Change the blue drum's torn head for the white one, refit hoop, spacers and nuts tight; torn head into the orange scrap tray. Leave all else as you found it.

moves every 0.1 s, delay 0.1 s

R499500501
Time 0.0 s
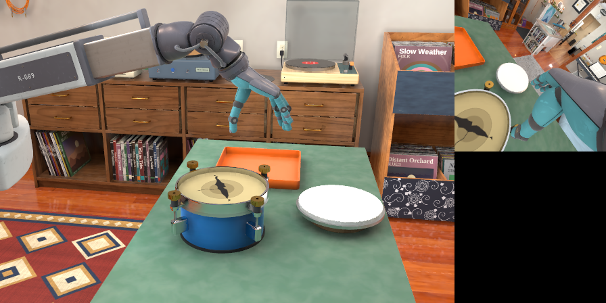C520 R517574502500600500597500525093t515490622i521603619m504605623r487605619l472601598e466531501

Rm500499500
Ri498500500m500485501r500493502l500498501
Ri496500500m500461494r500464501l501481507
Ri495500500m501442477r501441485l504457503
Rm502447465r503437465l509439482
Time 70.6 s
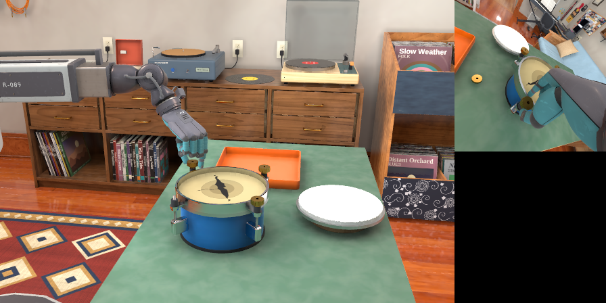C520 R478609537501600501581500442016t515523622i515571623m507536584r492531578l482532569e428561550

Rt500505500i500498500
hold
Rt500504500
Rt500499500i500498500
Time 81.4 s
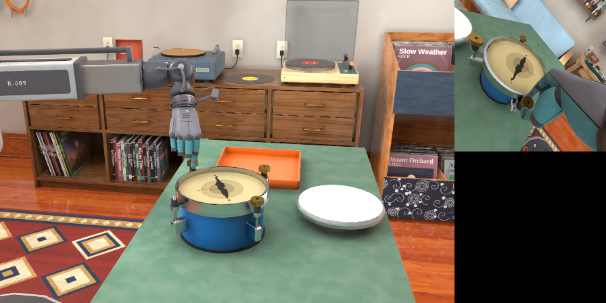C520 R478609537500600500515500401007t515528621i516564622m506534583r492531576l482531567e445561562

R501501500501457500500m500498496r500499496l502500496
R500501500501447499500i502488497m500499496r500499496l501499496
R500501500501445499500m501499496r500499496l500499496
R500501500501445499500m501499496r500499496l500499496
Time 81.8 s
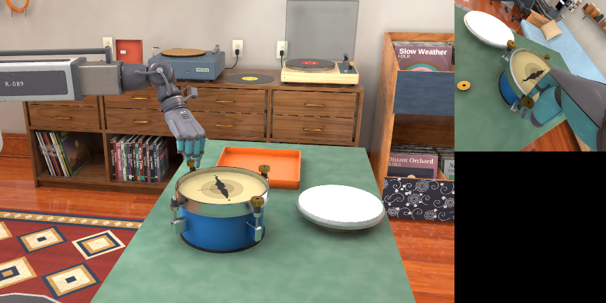C520 R478609537500600501570501429005t515528621i516564622m506533579r492530572l484531562e433561556

R501501500501445499500m500499496r500499496
R501501500501445499500m500499496r500499496l501500498
R501501500502445499500m500500496r500500496
R501501501502444499500
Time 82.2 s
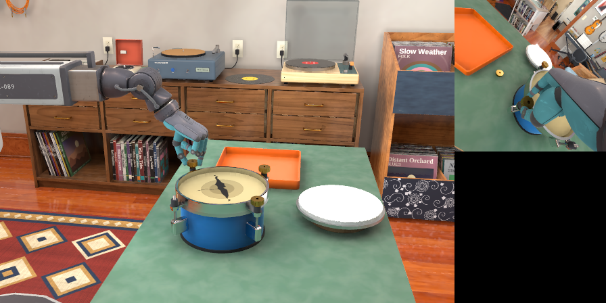C520 R478609537499600500600501501005t516528621i516564622m507532574r492528568l484530558e426561539

R501500501502444499500m500500497r500500496l500501499
R501500500502444499500
R501499500502448499500
R501498500502467500500
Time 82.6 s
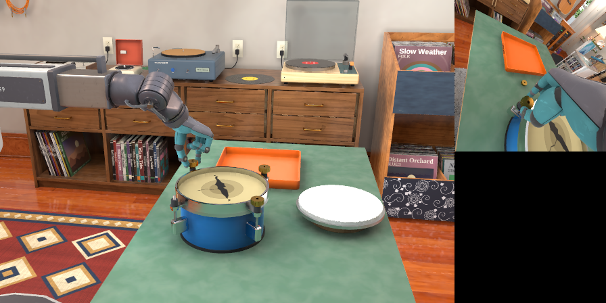C520 R478609537500600500568500573005t516528621i516564622m507532571r492528565l483531556e436561523

R501497500501487501500
hold
hold
hold
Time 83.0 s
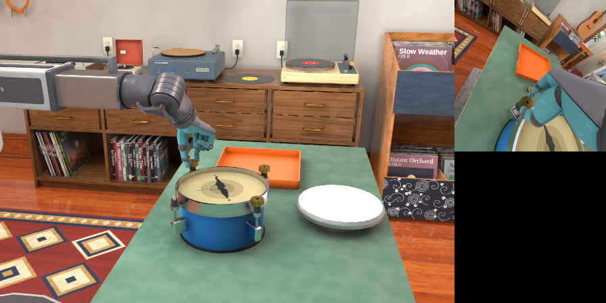C520 R478608537499600500552500585005t516528621i516564622m507532571r492528565l483531556e443561518

R500501501t499507498i500494499
R500502501t501500500i500501500r500500501l501500500
R500502500t500499500r500500501l500500501
R501502500500504500500r500500499l499500500
R501502500500522500500t500499500i500501500r500500499l499500500
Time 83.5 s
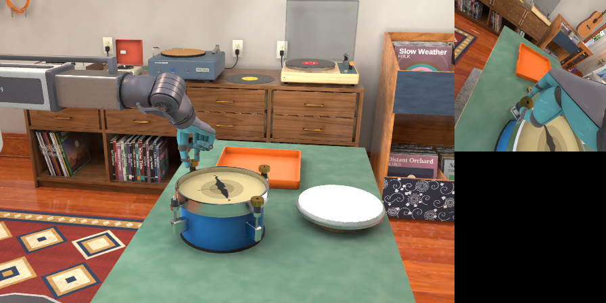C520 R478609537499600501552500585007t516526622i516565622m507532571r492528566l484531556e443561518

R500502500500543500500l500500499
R499502500499553500500l501500500
R500501499499555500500
R500501499499556500500
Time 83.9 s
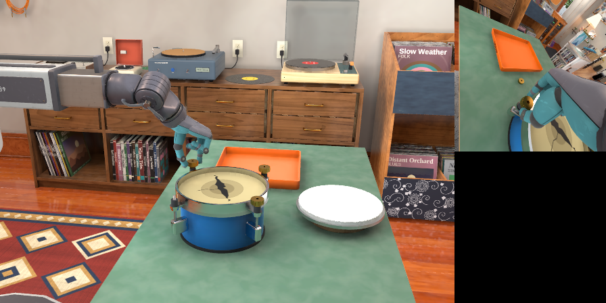C520 R478609537499600501588500548009t516525622i516567622m507532571r492528565l483531556e432561526

R500501500499556500500m500500502r500500501l500500502
R500501500499555500500t500499500i500501500m500501503r500500503
R501501499498555500500i500501500l500500502
R501501499498556500500m500501503r500500503l500500502
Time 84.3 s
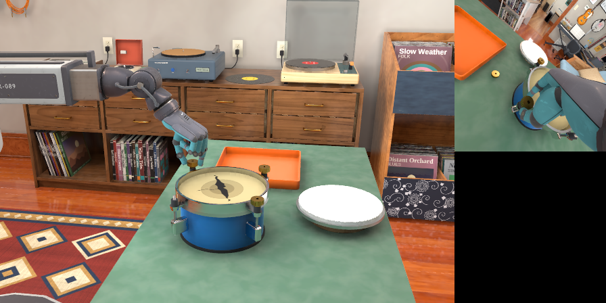C520 R478609537499600502595501470010t516525622i516567623m507532572r492528566l483531557e426561543

R500501500498556500500i500501500m500502505r499501505l500500506
R500501499498556501500t499500500i499502500m499502506r499502507l500500509
R500501499498552501500i499502500m499502506r499502507l500501509
R501501500498533501500i499502500m499502505r500501503l500500505
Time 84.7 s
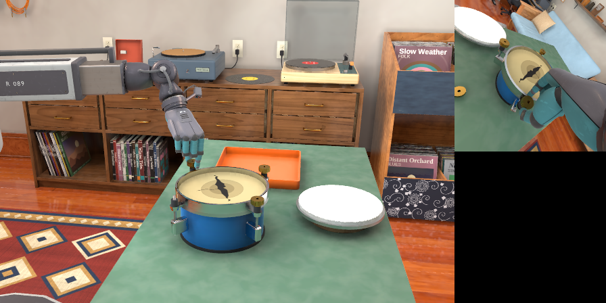C520 R478609537501600502543501410012t516524622i516568623m507534577r492529572l483531562e437561558

R500501500499513501500m500501503r500501503l500501503
Rm500501503l500501503
Rt500502500i500502500m500501505l499502504
Rt500505500i500499500m500501505
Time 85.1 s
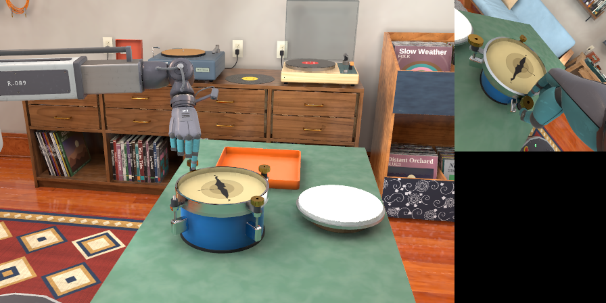C520 R478609537501600500514500401014t515524622i515570623m506535582r491531577l483531568e445561562

hold
Rt500504500i500499500l500500501
Rt500499500i500499500
Ri500499500
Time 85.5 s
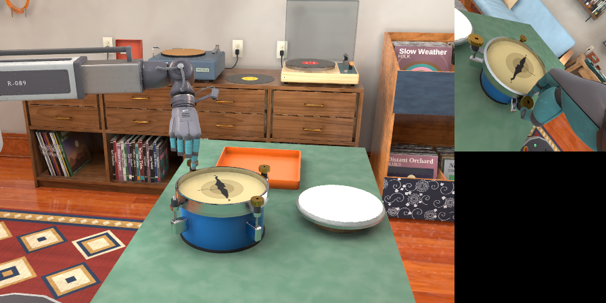C520 R478609537501600500515500401012t515526622i515570623m506536587r491531578l482532570e445561562

hold
Ri500498500
hold
hold
Ri500498500
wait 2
Ri500498500
Ri500498500
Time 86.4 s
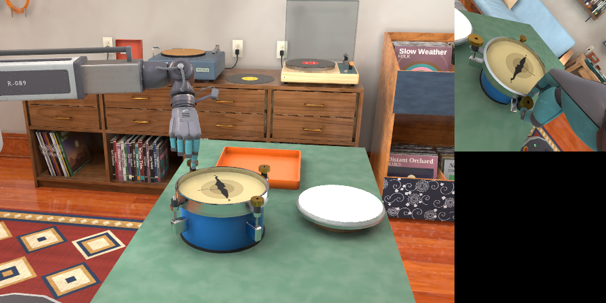C520 R478609537501600500515500401011t515526622i515566623m506536587r491531578l482532570e445561562

Ri500498500
Ri501496500
Rt500503499i500497499
Rt500509498i501492499m500499498r500500497l501500498
Rt501515496i502487497m500498496r500499496l502499496
R501501500500496500500t501516495i502485496r500499496
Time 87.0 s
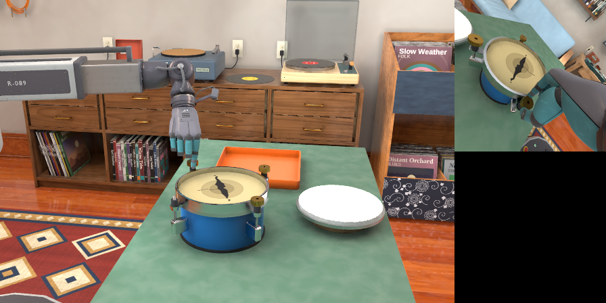C520 R478609537501600500515500401009t515526622i515564622m506536587r491531578l482532570e445561562

R501501500500477500500t502516495i503484496m500498496r500499496l502499496
R501502500500457500500m500498496r500499496l501499496
R500501500501447500500m500498496r500499496
R501501501501445499500i502484496m500499496r500499496l501499496
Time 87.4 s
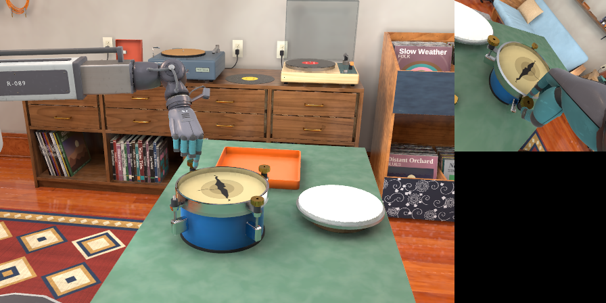C520 R478609537500600500545500411006t515528622i516564622m506534582r492530574l483531565e437561559

R501501501501445499500m500499496r500499496l501500496
R500501500501445499500t502515496m500499496r500499496
R500501500501444498500m501499496r500499496l501500498
R500501500502445498500m501499496r500499496l500500498
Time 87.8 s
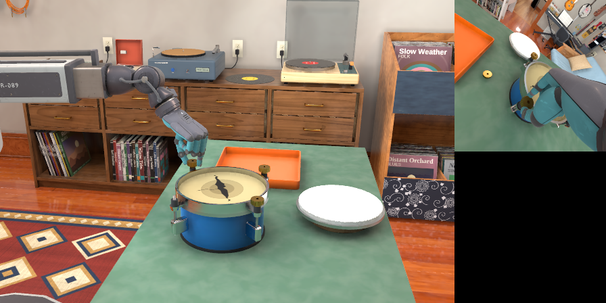C520 R478609537499600500596501471005t515528622i516564623m506532577r492529569l484530560e426561544

R501501501502445499500
R501501501502445500500m500500497r500500497l500501499
R501500500502444500500
R500500500502448500500
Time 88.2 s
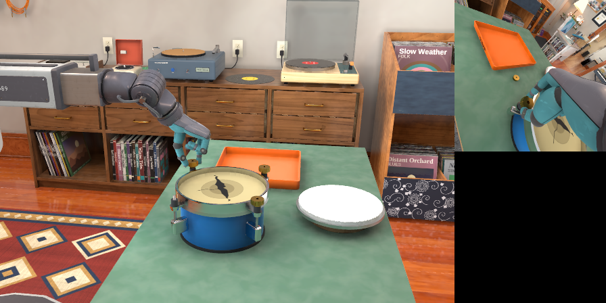C520 R478609537499600500587501549005t515528622i516563622m507531573r492528566l483530557e432561527

R500499500501467500500m500501498r500501497
R500498500501487500500
hold
hold
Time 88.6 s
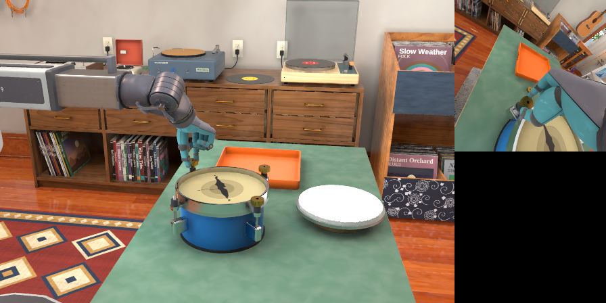C520 R478608537500600500552500585005t515527622i516563622m507532571r492529565l483531557e443560519

hold
R501491500
R502483503500502500500
R507483515500508500500
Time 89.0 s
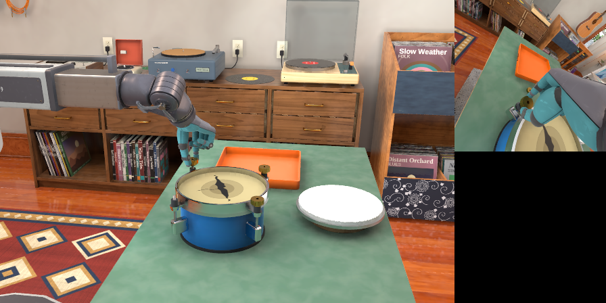C520 R478606537500600501552499585005t515527622i516563622m507532570r492529564l483531557e443559518

R512490529500514501500t503516495
R517507540500520501500
R520525545499525500500
R518541541499528500500
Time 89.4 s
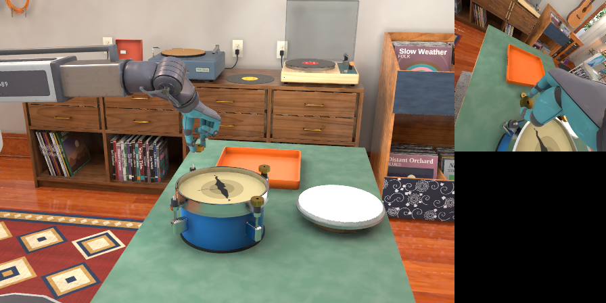C520 R483603548499600501567500574005t516527622i516563622m507532570r492529564l483531557e443556530

R513551533500529499500
R508556521500527499500
R505555512499523499500
R502547506499517499500
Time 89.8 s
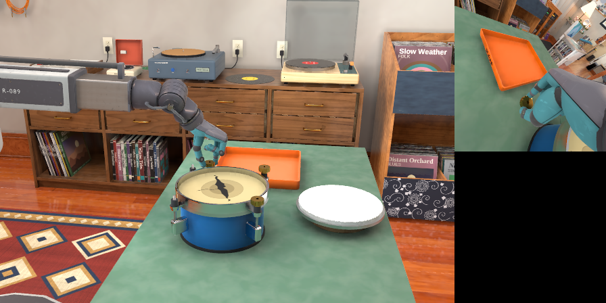C520 R489622562499600501591501541005t517527622i516563622m507532570r492529564l483531557e441572548

R500537503500512499500
R500526500500506500500
R500518500t500512496i501489497
R500510500t500504499i500496499r500500499l501500500
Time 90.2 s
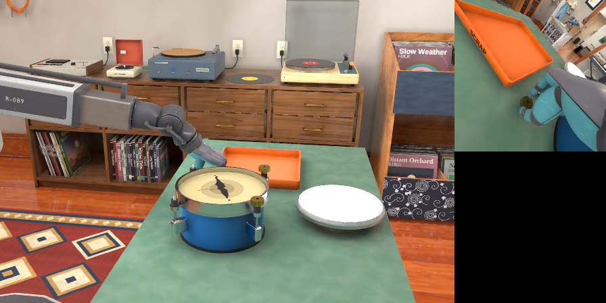C520 R490638564500600501597500524005t517527622i516563622m507532570r492529564l483531557e439585554

Rt500499500i500501500r500500501l500500501
Rr499500500l500500501
Rt500499500r500500499l500500501
Rt500499500i500501500r500500499l500500499
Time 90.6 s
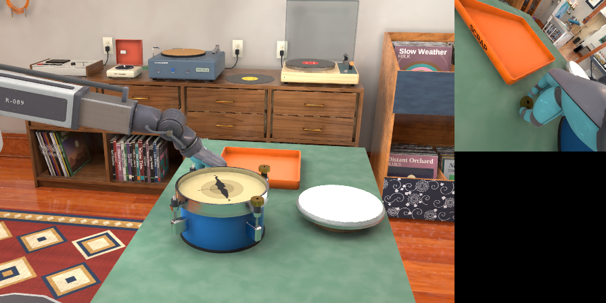C520 R490640564500600500597500524008t516526622i516565623m507532570r492529565l483531557e439587554

Rt500497500i500502501l501500500
Rt500493500i500509501m500500504r500500503l500500504
Rt499492500i499510501m500500507r499501507l500500504
Rt499496500i499507500m499502511r499501506l500500509
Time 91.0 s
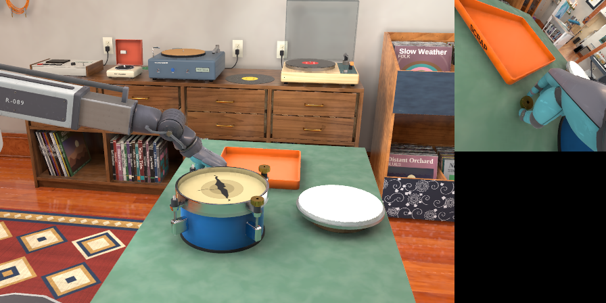C520 R490640564500600500597500524015t516522622i516570623m507532572r492529566l483531558e439587554

Rm499501506l500500505
Rt499501500m499501503r500502507l500501508
Rm500501503
Rr500501503l500501506
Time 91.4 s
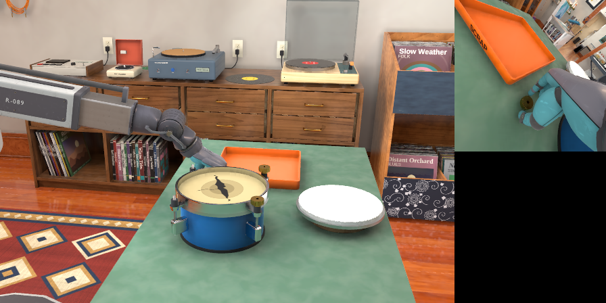C520 R490640564500600500597500524020t515519622i515575623m506534580r492530575l482531566e439587554

Rt500501500m500501503r500500502l500501502
R500500500m500501503l500501502
Rm500501503
Rm500501503
Rm500501503
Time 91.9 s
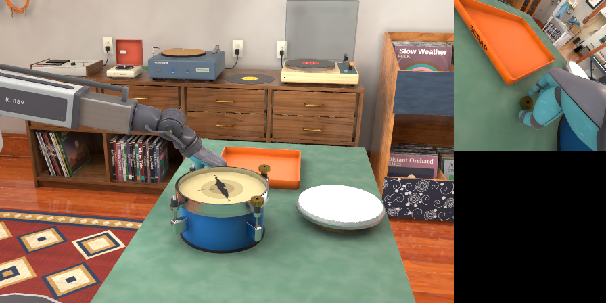C520 R490640564500600500597500524020t515520622i515575623m507535584r492531578l482532570e439587554

Rl500500501
hold
R501500500t500501500i500499500
R501492500
R500482499500502500500t500502500i500498500
R501468496500507500500t500505499i500495500m500500499r500500499
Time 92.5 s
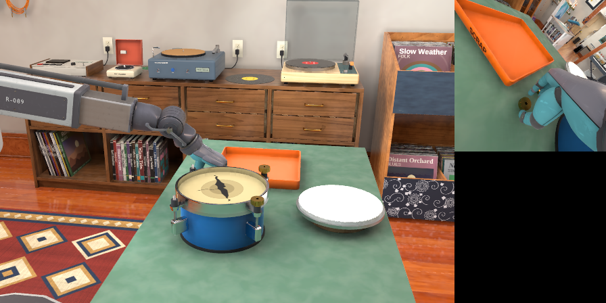C520 R490637564500600501597500523019t515521622i515574623m507536587r492531578l482532570e439585554

R503458492500514500500t500501500i500499500m500501500
R506452483499521500500
R510451473499526500500
R514454462500529500500
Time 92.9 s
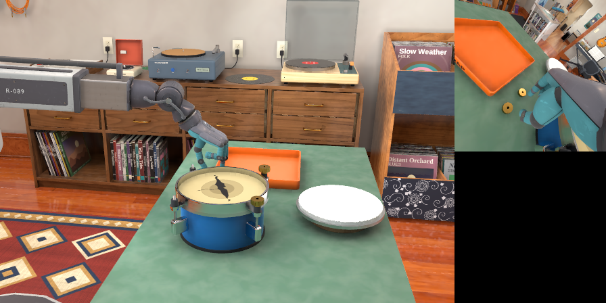C520 R491618559500600500600500500017t515523622i515572623m507537587r492531578l482532570e438571555

R516460455500531500500
R518467449499533501500
R519472446499534501500
R520477444499534500500
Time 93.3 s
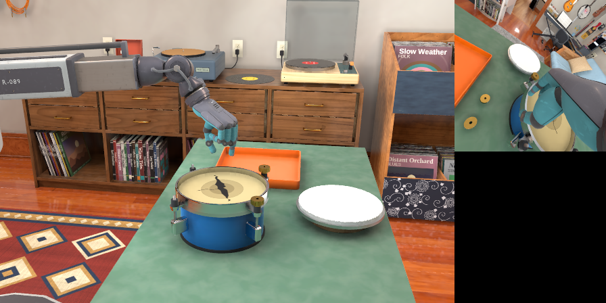C520 R498601539500600501589501455018t515522622i515573623m507537587r492531578l482532570e445556550

R520481442499534500500
R520485440499534501500
R520489440499534501500
R521494440498532501500
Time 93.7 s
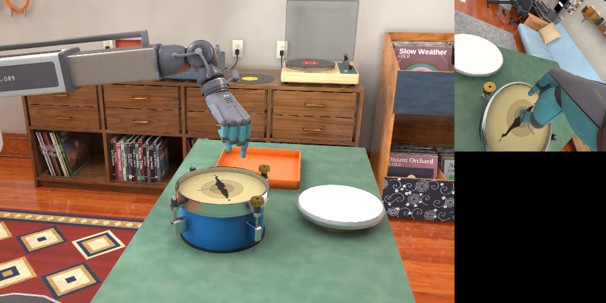C520 R506593515500600502557501418018t515522622i515573623m507537587r492531578l482532570e460548539

R521499439498530501500
R519508444499527500500
R516516454499522500500
R510522470499516500500
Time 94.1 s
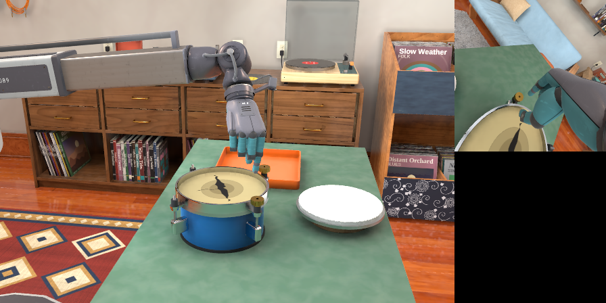C520 R514593491500600501518501402018t515522622i515573623m507537587r492531578l482532570e479546524

R506523484499511500500
R502515494
hold
R500502500500500501500
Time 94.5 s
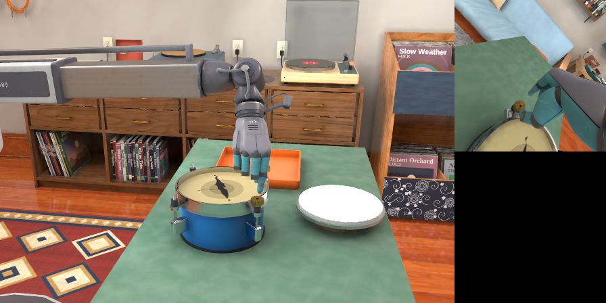C520 R516600484500600500505500400018t515522622i515573623m507537587r492531578l482532570e487553517

hold
R500501501500500500500
R500502501
R500506500
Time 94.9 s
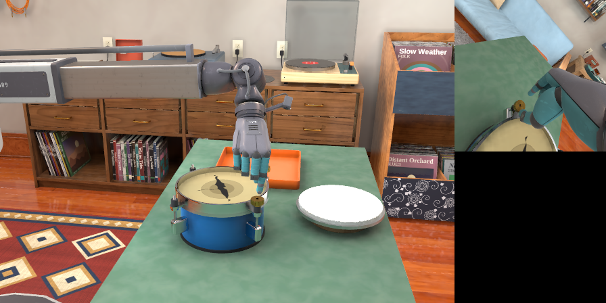C520 R516600485500600500504500400018t515522622i515573623m507537587r492531578l482532570e487553517

R500511499
R500516499
R500519499
R500518499
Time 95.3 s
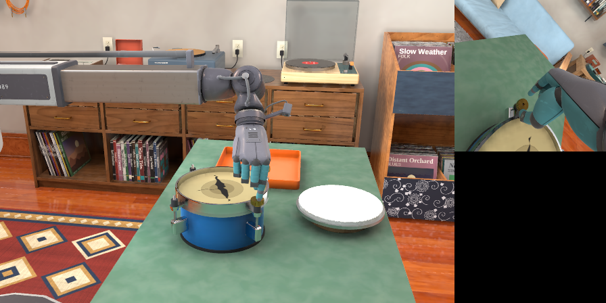C520 R516605484500600500504500400018t515522622i515573623m507537587r492531578l482532570e487557517

R500514500
R500507500
hold
Rt500502500i500498500
Rt500505500i500494500
